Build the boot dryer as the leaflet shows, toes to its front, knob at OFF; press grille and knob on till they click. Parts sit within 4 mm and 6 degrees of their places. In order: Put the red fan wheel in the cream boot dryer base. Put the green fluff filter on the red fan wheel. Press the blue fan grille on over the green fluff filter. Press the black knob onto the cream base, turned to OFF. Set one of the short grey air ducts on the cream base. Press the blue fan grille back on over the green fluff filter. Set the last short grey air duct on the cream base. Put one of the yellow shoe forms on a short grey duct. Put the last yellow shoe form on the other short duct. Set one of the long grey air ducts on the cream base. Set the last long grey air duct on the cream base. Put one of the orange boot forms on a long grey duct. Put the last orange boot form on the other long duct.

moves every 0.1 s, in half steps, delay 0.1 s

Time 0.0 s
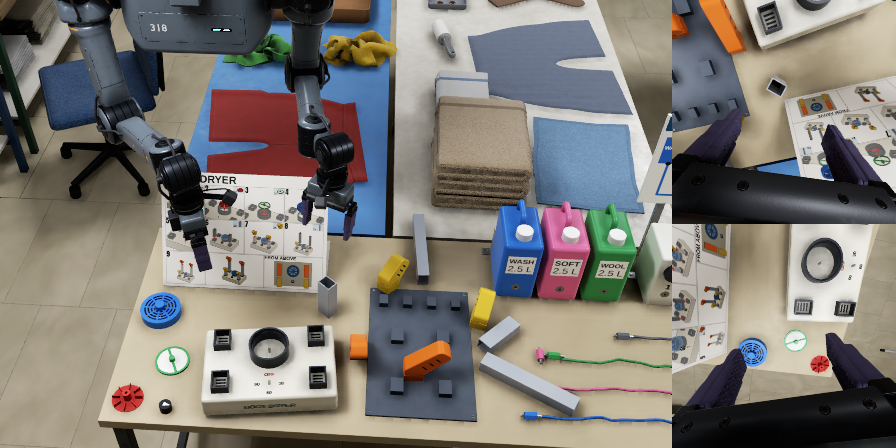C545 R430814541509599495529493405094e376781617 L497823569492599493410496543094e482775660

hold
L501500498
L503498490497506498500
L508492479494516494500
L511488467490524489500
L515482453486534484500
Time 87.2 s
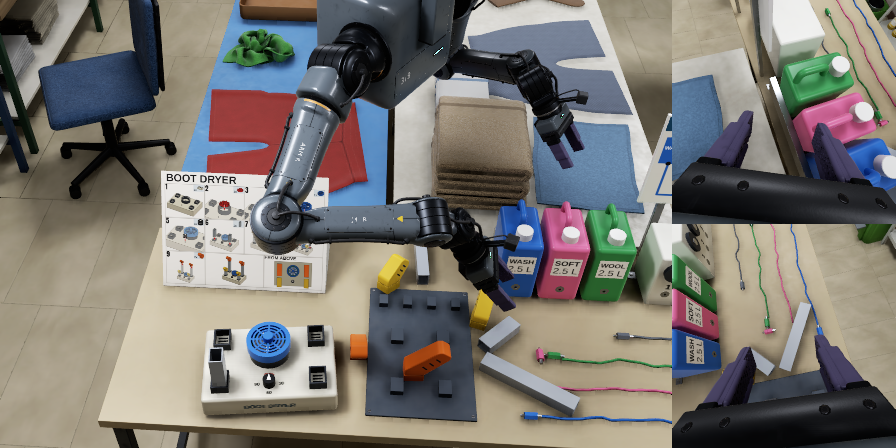C545 R593815515561579494490500401070e476759507 L649815626553579468448500414071e575798714

B515507538
B521510553
B524512562
B525513564
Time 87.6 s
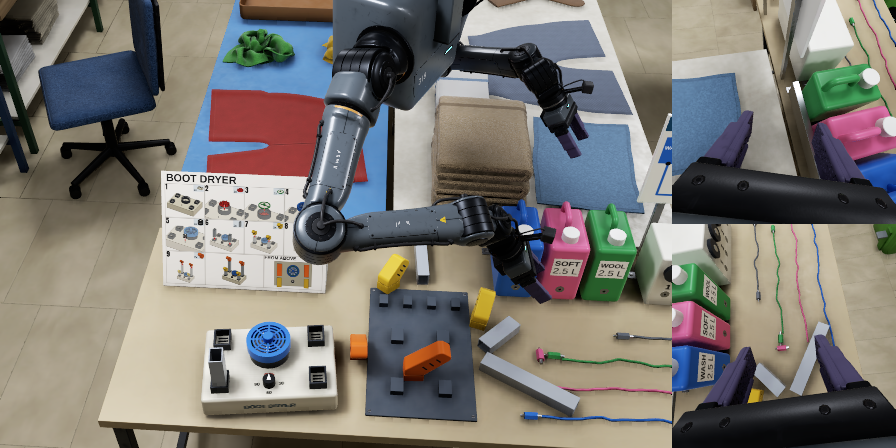C545 R615815523562579502503500400070e496759501 L657815640557579475460500408071e573798717

B523512560
B520510551
B515507538
B508504520
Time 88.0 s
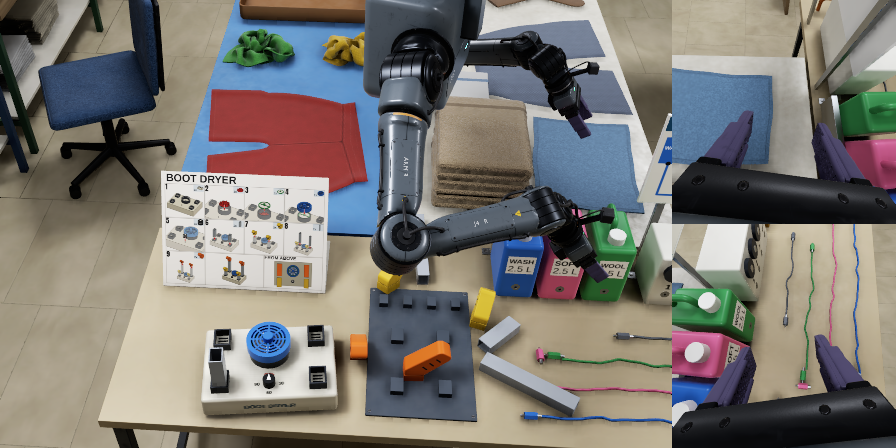C545 R644815538560579512520500402070e532759495 L665815661560579486476500403071e569798722

hold
hold
hold
hold
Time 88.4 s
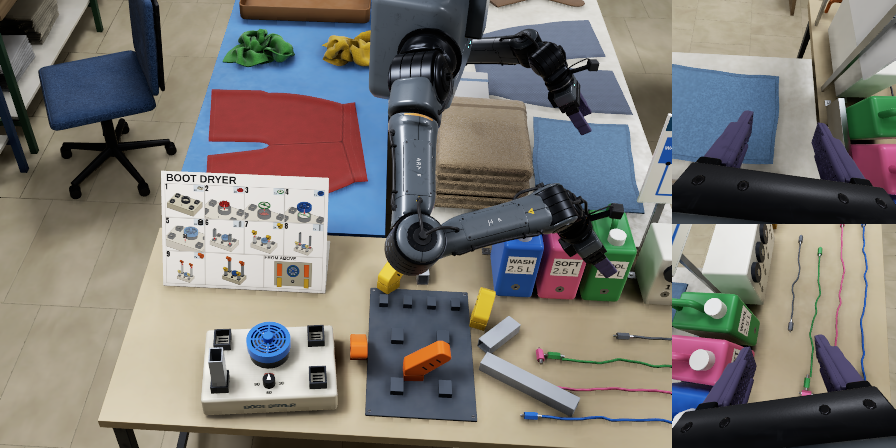C545 R647815540560579514522500402070e539759495 L665815663560579487478500402071e568798723

hold
hold
R479522499499494502484
R458548500500488504500
R442564500499486506500
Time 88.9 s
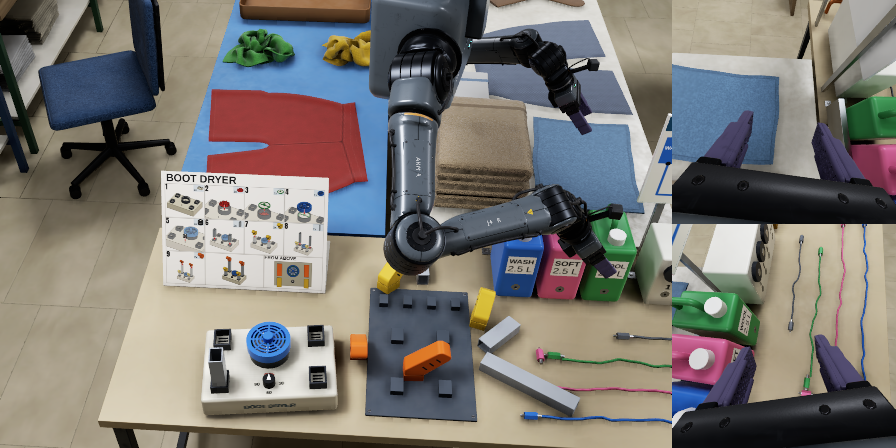C545 R646817540559579515524500403070e537758495 L666815663560579487478500402071e568798723

R437572499499484506500
R434576500499482506500
R434576497496480507500
R433574499496480507500
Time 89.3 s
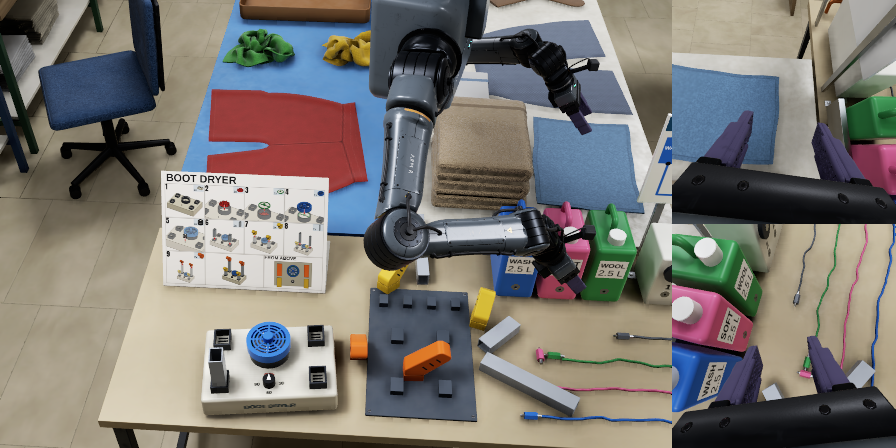C545 R632832540553582521535501406054e529755494 L666815663560579487478500402071e568798723

R433574499497482505500
R433576499497482505500
R434576497496482507500
R434574497496482507500
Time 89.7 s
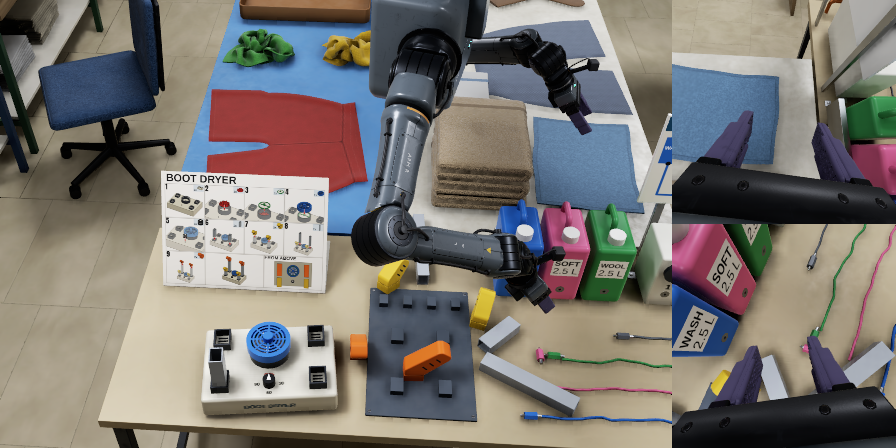C545 R617849539546585525549500413054e524754495 L666815663560579487478500402071e568798723

R434574497496482507500
R436574498496484507500
R443568501497484505500
R458558500497488505500
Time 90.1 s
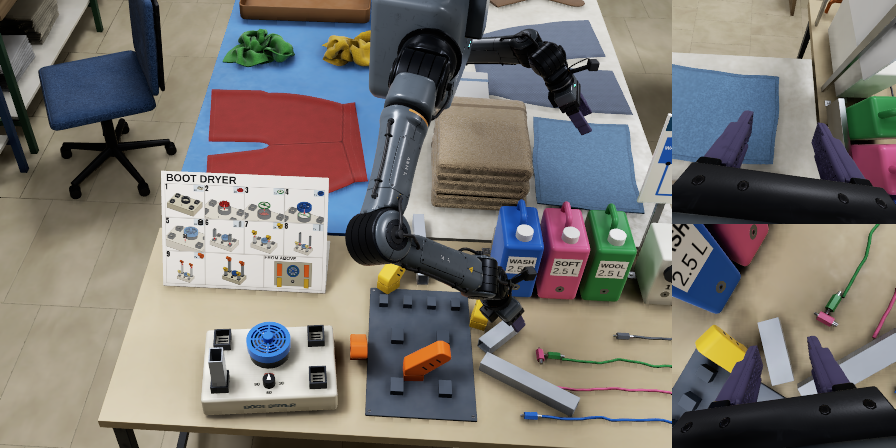C545 R603866538538588528560500420054e522757496 L666815663560579487478500402071e568798723

R473542498498492503500
R488522500
hold
R500500500
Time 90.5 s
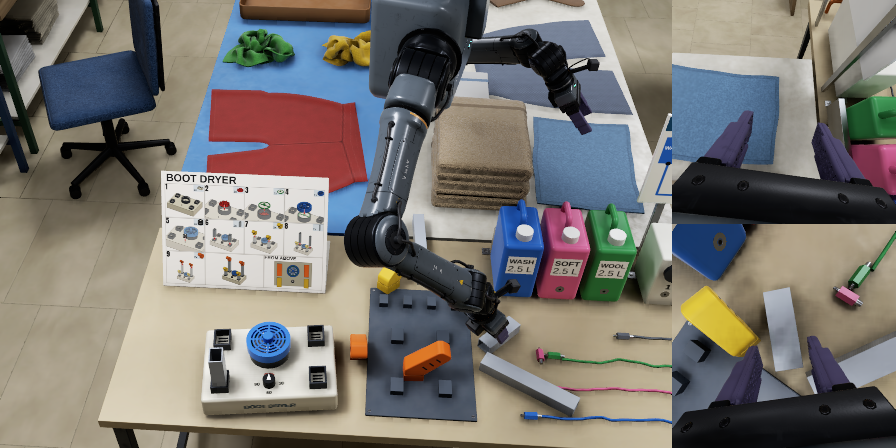C545 R596875538534589530566500425054e522761499 L666815663560579487478500402071e568798723

hold
R500502500500500500494
R504516500
R508530502
R507534504499500502500
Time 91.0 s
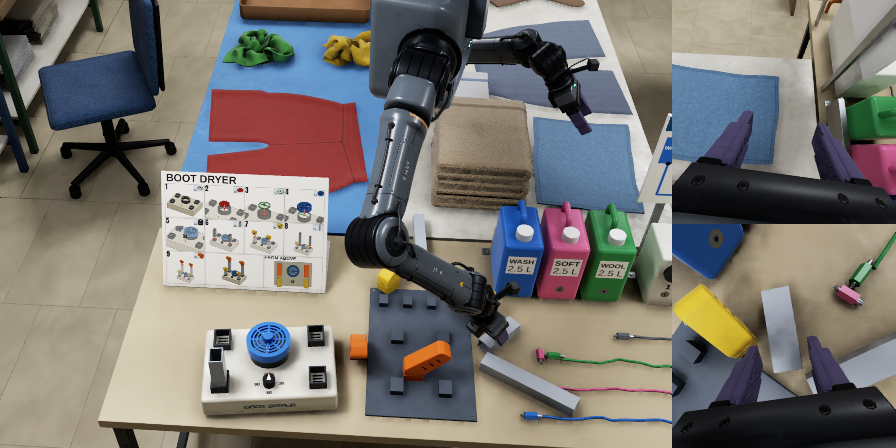C545 R597878538534589530566500424054e522762499 L666815663560579487478500402071e568798723

R507532504
R506530501
R505524503500500500460
R501514503500500500460
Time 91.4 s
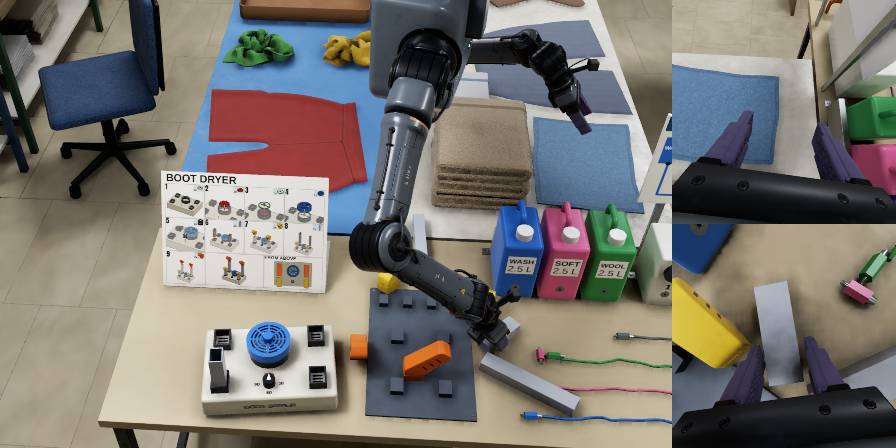C545 R598885539533590530566501425041e524768503 L666815663560579487478500402071e568798723

R497506501499500502490
R497506501499500502490
R497506501500500500490
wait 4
R496494502
R496482502
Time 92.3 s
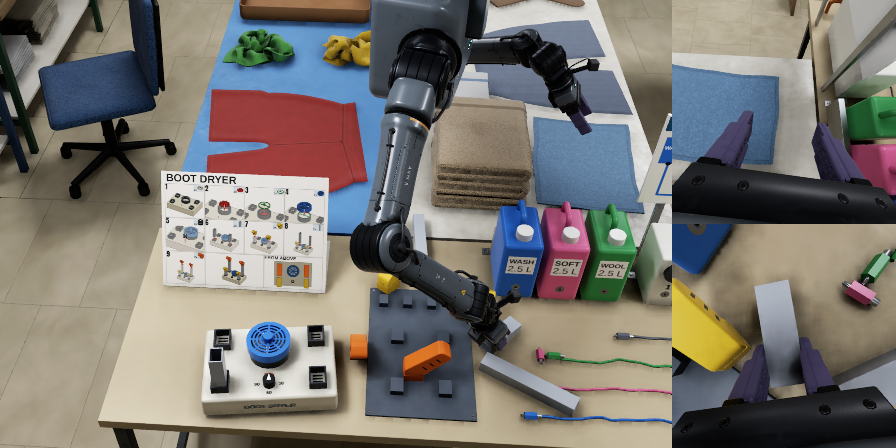C545 R598885539533589530566501425037e524769503 L666815663560579487478500402071e568798723

R500466500
R501454498499500502500
R496442495495502504500
R488432493492506509500
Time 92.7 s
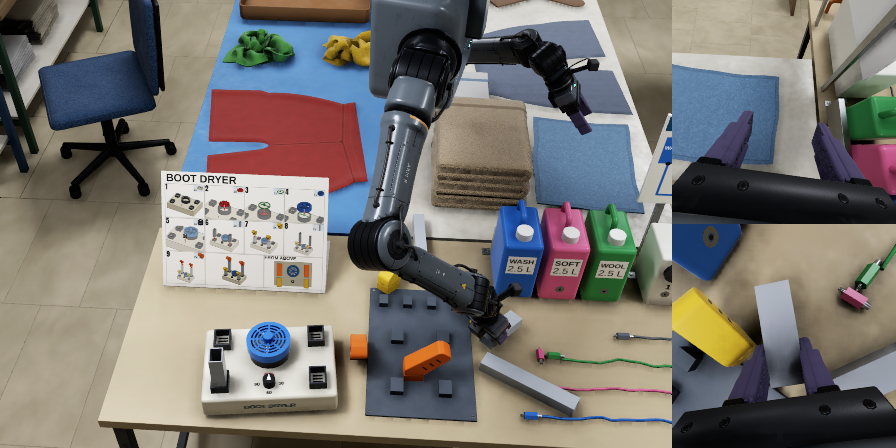C545 R598878540533590529565500424037e523764500 L666815663560579487478500402071e568798723

R480422488487510518500
R473416483483512525500
R468414480481514528500
R461418476480514530500
